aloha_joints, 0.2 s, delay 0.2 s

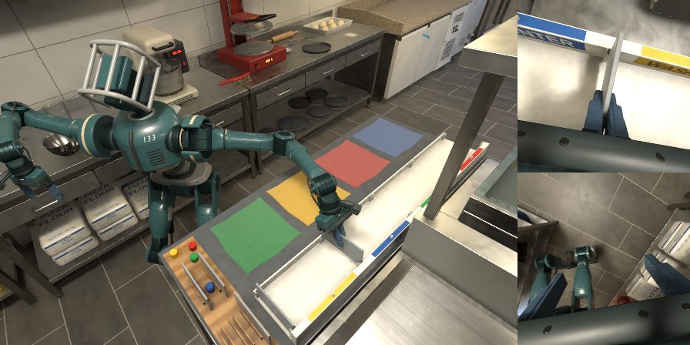R joints -6 111 22 129 -64 88 -137, 312 -323 184, 0 0 -100, 0 -100 0, 110. L joints 124 105 -113 78 -111 75 24, 318 749 87, 28 32 -90, 76 -65 0, 5. Torso joints 352. Base. Camera 891 655 876, -73 -19 -65, -18 98 -9
[2.160, 1.835, -1.964, 1.365, -1.930, 1.311, 0.427, 0.05, -0.110, 1.937, 0.382, 2.245, -1.126, 1.540, -2.383, 1.00, 0.352, 0.000, 0.000, 0.000]

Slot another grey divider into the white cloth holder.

[2.147, 1.842, -1.985, 1.369, -1.925, 1.278, 0.436, 0.00, -0.110, 1.937, 0.382, 2.245, -1.126, 1.540, -2.383, 1.00, 0.352, 0.000, 0.000, 0.000]
